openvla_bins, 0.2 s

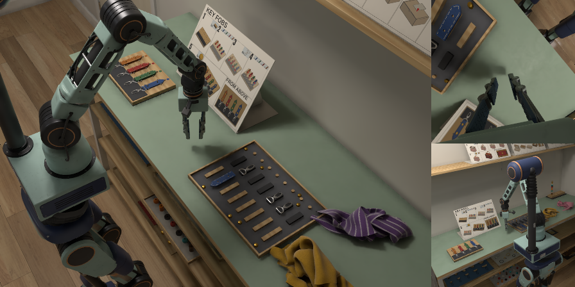R -73 -38 1827, -1 69 73, -100 1 -2, 31. Base. Camera 2211, 0 -69 -72

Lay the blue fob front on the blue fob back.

147 154 105 129 166 166 58 128 128 128
